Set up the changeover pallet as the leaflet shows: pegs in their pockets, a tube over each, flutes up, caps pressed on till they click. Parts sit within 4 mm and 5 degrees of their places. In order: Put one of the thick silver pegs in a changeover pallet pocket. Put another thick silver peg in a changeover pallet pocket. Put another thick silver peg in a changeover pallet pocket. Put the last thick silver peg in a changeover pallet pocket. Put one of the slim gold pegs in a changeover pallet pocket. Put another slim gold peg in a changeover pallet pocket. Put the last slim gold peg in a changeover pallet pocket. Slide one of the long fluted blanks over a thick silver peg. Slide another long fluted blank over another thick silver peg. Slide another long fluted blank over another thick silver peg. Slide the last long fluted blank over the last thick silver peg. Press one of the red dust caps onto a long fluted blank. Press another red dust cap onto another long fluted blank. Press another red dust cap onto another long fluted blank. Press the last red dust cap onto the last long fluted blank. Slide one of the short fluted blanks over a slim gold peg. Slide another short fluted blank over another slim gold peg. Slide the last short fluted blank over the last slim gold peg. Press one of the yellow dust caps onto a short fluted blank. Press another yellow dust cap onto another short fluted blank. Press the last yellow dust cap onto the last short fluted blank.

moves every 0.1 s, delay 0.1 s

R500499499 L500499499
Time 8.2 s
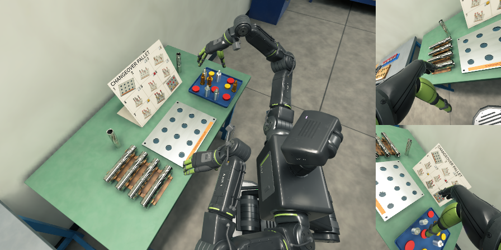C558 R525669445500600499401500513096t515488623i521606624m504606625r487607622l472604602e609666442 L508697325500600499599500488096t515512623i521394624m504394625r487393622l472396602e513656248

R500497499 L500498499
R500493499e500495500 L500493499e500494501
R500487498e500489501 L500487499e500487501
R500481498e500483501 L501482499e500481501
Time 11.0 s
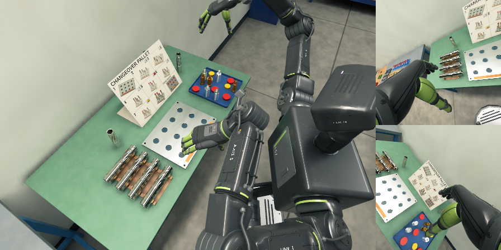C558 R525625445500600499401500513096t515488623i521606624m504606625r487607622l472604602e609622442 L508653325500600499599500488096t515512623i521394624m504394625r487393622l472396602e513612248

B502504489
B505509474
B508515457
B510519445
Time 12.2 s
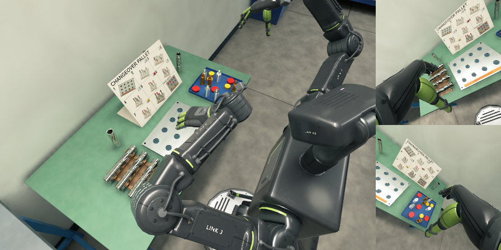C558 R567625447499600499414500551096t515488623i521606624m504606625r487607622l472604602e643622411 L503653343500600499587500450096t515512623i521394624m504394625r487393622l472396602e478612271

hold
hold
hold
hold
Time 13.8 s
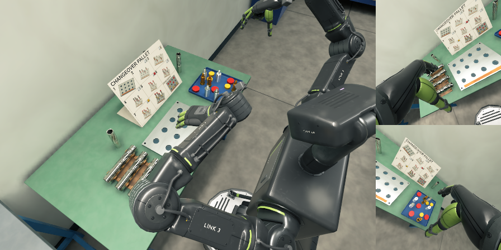C558 R567626447499600499413500550096t515491624i524601625m506603625r490540567l479539560e643623411 L503653342500600499586500449096t515512623i521394624m504394625r487393622l472396602e478611268

R488532501500492500500t500514501i500487500m500488500 L481503467500508500500e491507453
R484543501500490500500t500512500i500489500m500488500 L475504457501511500500e488521441
R483549503501489500500t500513500i500488500m500488500 L472505453501513500500e491529435
R483551503501489500500t500512500i500495500m500488500 L471505453500513500500e497533435
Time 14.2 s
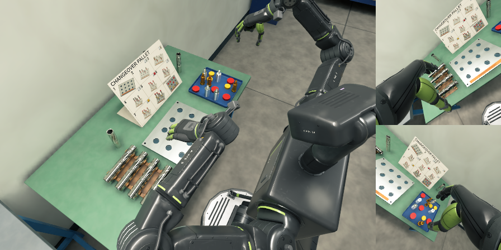C558 R560644449500600500407500537062t515508624i524583625m506586625r490540566l479539559e641637417 L493655325500600500577500436096t515512623i521394624m504394625r487393622l472396602e474619243

R483551504500489500500t500505500i500495500m500495500 L472505453499512500500e504535436
R483551504500489500500t500503500m500495500 L472504453500512500500e512536437
R484551504500489500500t500503500 L472504453500513500500e520534439
R484550503500488500500t501517498i499491499m500491498r500500498l500501498 L472505452500513500500e528528444
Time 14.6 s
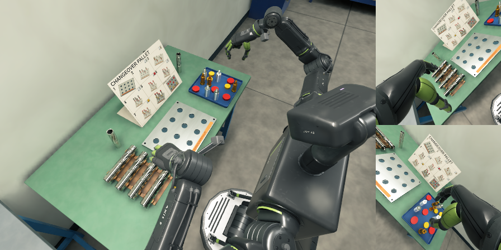C558 R552668451500600499402500521049t515515624i524578625m506579625r490540566l479539559e635657421 L480658305500600500563500423096t515512623i521394624m504394625r487393622l472396602e479634215

R484550503501489500500t500507499i500496499m500496499r500500499l500501500e488531501 L472505453500513501500
R483551503501489500500t500497500i500501500m500501500r500500501l500500501e487531500 L472505452500513501500
R482551504500489500500r500500501 L472505453500513500500
R483550505501489500500 L471504454500513500500
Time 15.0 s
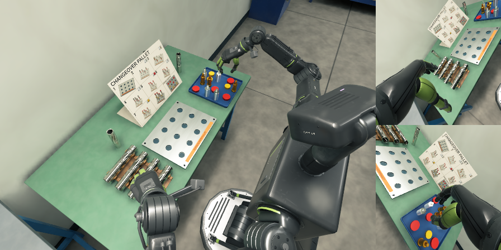C558 R544690453500600499400500504044t515518624i524576625m506577625r490540566l479539560e629670421 L468661284500600500547500412096t515512623i521394624m504394625r487393622l472396602e493644196

R483550504501489501500 L471504454499513501500
R484551504500489500500 L472505453499513501500
R488544503500492500500 L476505459500511500500
R492534502501495500500 L482503468500508500500
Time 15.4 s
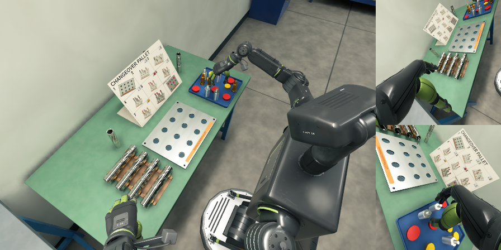C558 R537712455500600499401500488047t515516624i524577625m506578625r490540566l479539560e621681420 L456663265501600500530500405096t515512623i521394624m504394625r487393622l472396602e502648189

R497521501 L489501481499505501500
R500508500 L496500492
hold
L502499500500500500500
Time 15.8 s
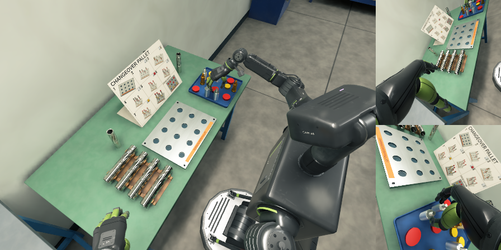C558 R536718456500600500401500486047t515516624i524577625m506578625r490540566l479539560e619684419 L453664260500600500526500403096t515512623i521394624m504394625r487393622l472396602e503648188

hold
R501499499
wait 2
L501498499
hold
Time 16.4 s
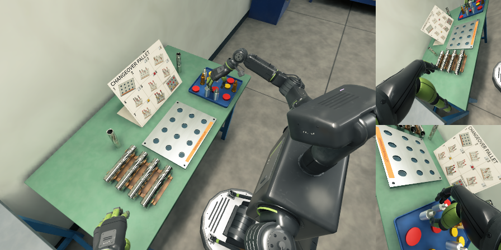C558 R536718456500600500401500487047t515516624i524577625m506578625r490540566l479539560e620684419 L453664260500600500525500403096t515512623i521394624m504394625r487393622l472396602e503648188

hold
R501501500t500502500i500499500m500499500
R503511502t500506500i500495500m500496500
R505523503500499501500
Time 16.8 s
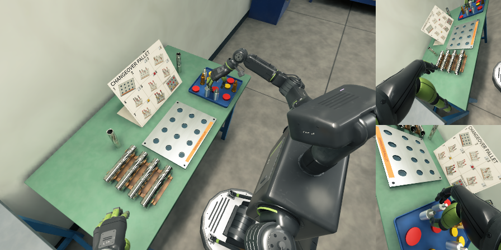C558 R537720456500600500401500487043t515518624i524576625m506576625r490540566l479539560e620684419 L453664260500600500526500403096t515512623i521394624m504394625r487393622l472396602e503648188

R504527502t500505500i500495500m500496500
R502525500500500500500t500504500i500495500m500496500
R501514499i500495500m500496500
R501504499t500503500i500495500m500496500
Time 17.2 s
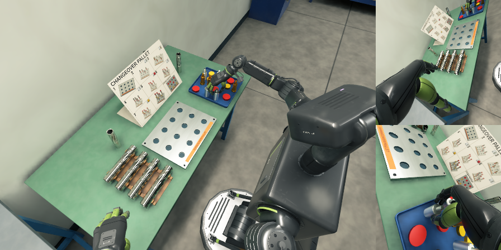C558 R537730457500600500401500486032t515523624i524569625m506571625r490540566l479539560e620688417 L453664260500600500525500403096t515512623i521394624m504394625r487393622l472396602e503648188

Rt500501500i500495500m500496500
Rt500499500i500495500m500496500
Ri500495500m500496500
Ri500500499m500496500
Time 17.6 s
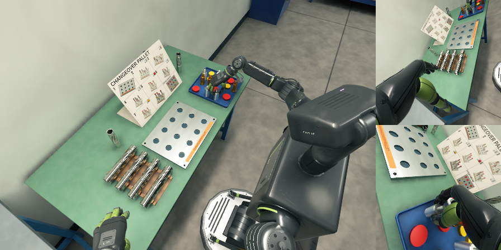C558 R537730457500600500401500486028t515522624i524564626m506567625r490540566l479539560e620688417 L453664260500600500525500403096t515512623i521394624m504394625r487393622l472396602e503648188

Ri500501500m500495500
Rt500502500i500499500m501500500
Rt500512498i499493499m500497498r500500499l500500499
Rt501522495i498489497m500493496r500500497l501500497
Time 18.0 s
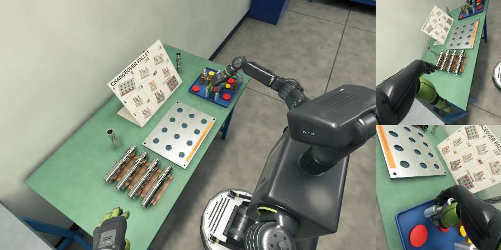C558 R537730457500600500401500486027t515523625i524563625m506565625r490540566l479539560e620688417 L453664260500600500525500403096t515512623i521394624m504394625r487393622l472396602e503648188

Rt502523494i498489497m499490496
R500497499t502518495i499491497m500492497r500500497l501501497
R498486498r500500497l501500497
R495474494t502517496l501500498
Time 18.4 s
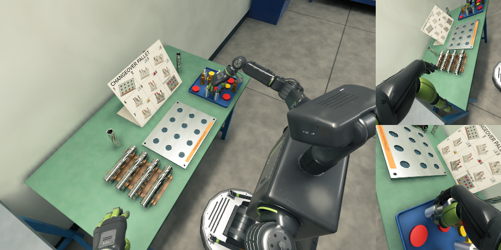C558 R537729456500600500401500486024t515525624i524563625m506565625r490540562l479540556e620687417 L453664260500600500525500403096t515512623i521394624m504394625r487393622l472396602e503648188

R483472484r500500497l500500498
R471477473500499500500t502518495i498491497m499491497r500500497l500500498
R464485466500498500500t502521494i498490497m499490496l500500498 L501499499
R462491464t503524493i498488496m499489496r500501497l500501498
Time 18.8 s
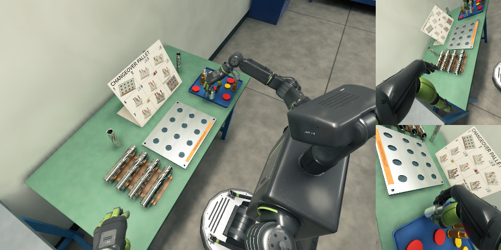C558 R526719446500600500401500485024t515525624i524562625m506565625r490540559l479539553e614687419 L453664260500600500526500403096t515512623i521394624m504394625r487393622l472396602e503648188

R461493464500499501500t503525492m500488495
R462493464500499501500
R462494464r500501499l500501499
R462494464500499500500
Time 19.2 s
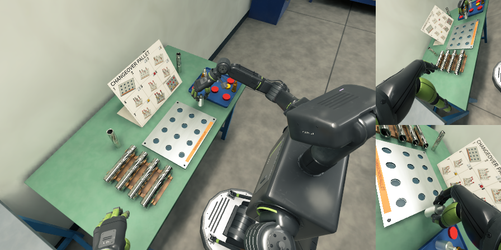C558 R509717431500600500401500484023t515525624i524562625m507565625r490541557l478541552e601692418 L453663260500600500525500403096t515512623i521394624m504394625r487393622l472396602e503648188

R462494464500498501500
R461494464r499501499l500501500
R462494465500499500500
R462494465500499500500
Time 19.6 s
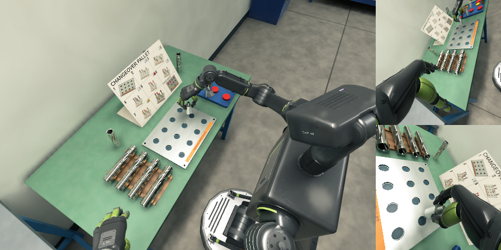C558 R491715415500600500402500481023t515525624i524562625m507565625r490542556l478542551e584694414 L453664260500600500525500403096t515512623i521394624m504394625r487393622l472396602e503648188

R462494465500499501500
R462494465500499501500
R462493464500498501500
R462493464
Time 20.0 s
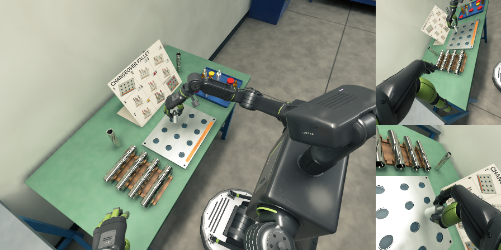C558 R474713400500600500402500479023t515525624i524562625m507565625r490542556l478542551e567693407 L453664260500600500525500403096t515512623i521394624m504394625r487393622l472396602e503648188

R462495465
R463498466500499501500
R467509469
R472520473500499501500
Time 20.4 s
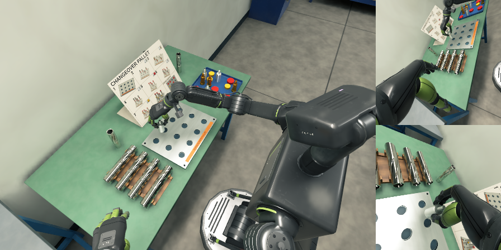C558 R457714385500600500402500478023t515525624i524562625m507565625r490542556l478542551e552691397 L453664260500600500526500403096t515512623i521394624m504394625r487393622l472396602e503648188

R483526484
R494524493
R500515499
R502504501
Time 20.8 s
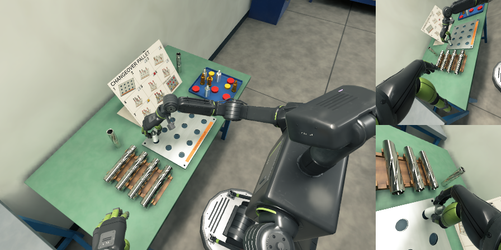C558 R452724380500600500403500477023t515525624i524562625m507565625r490542556l478542551e549693392 L453664260500600500526500403096t515512623i521394624m504394625r487393622l472396602e503648188

hold
hold
hold
hold
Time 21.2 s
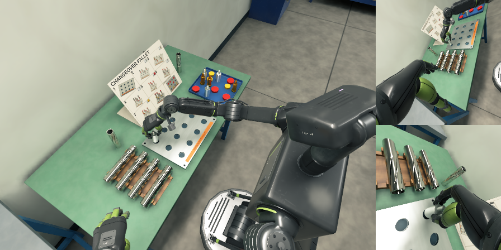C558 R452724380499600500403499477023t515525624i524562625m507565625r490542556l478542551e549693392 L453664260500600500525500403096t515512623i521394624m504394625r487393622l472396602e503648188

R502498501
R503497501
R502497501
hold
hold
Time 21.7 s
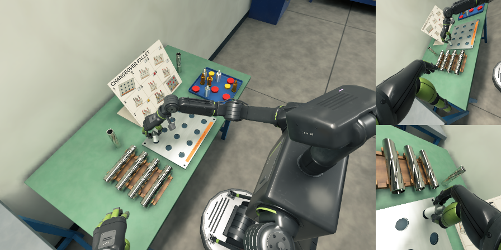C558 R452724380499600500403499478023t515525624i524562625m507565625r490542556l478542551e549693392 L453664260500600500526500403096t515512623i521394624m504394625r487393622l472396602e503648188

hold
R502500500
R502502500
R502503501
R502504500
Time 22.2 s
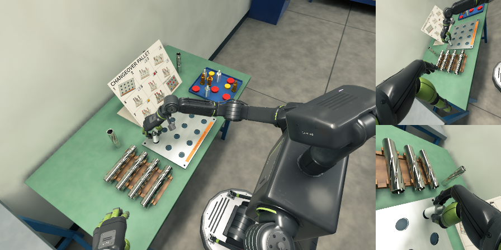C558 R452725380499600500403499477023t515525624i524562625m507565625r490542556l478542551e550694392 L453664260500600500526500403096t515512623i521394624m504394625r487393622l472396602e503648188

R502504500
R501504500t504524492m499488495r500501500
R501503500
R502503500
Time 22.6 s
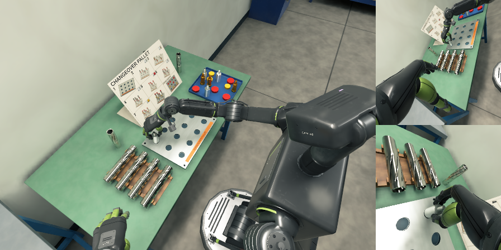C558 R452727380499600500403499477023t516525624i524562625m506565625r490542556l478542551e550694391 L453664260500600500525500403096t515512623i521394624m504394625r487393622l472396602e503648188

R502503501
R502504501
R501503500
hold
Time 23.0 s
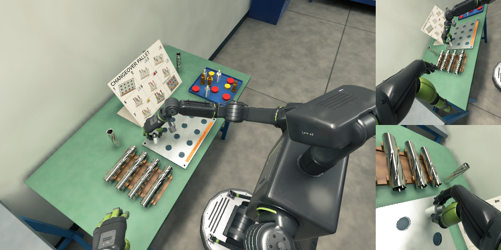C558 R453729380500600500403500478023t517525624i524562625m506565625r490543556l478542551e550695391 L453664260500600500525500403096t515512623i521394624m504394625r487393622l472396602e503648188

hold
hold
Rt501512497i499494498m500494498
Rt499500500i500499500m500499500
R502497500t500498500i500502500m500502500
